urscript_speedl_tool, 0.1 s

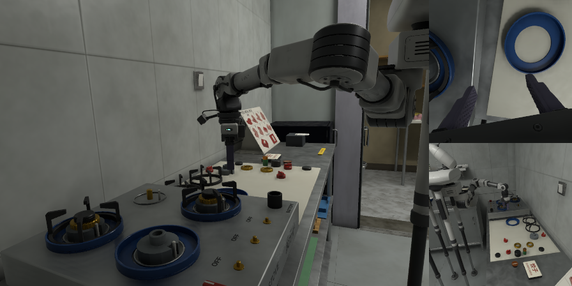R 39 205 807, -1 100 -1, 6 1 100, 74. Base. Camera 372, -1 18 98, 100 5 0

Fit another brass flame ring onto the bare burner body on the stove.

speedl(in_tool([-0.076, 0.219, 0.052, 0.00, 0.00, 0.00]), a=5)
rq_move(83)
set_base([0.000, 0.000, 0.00])
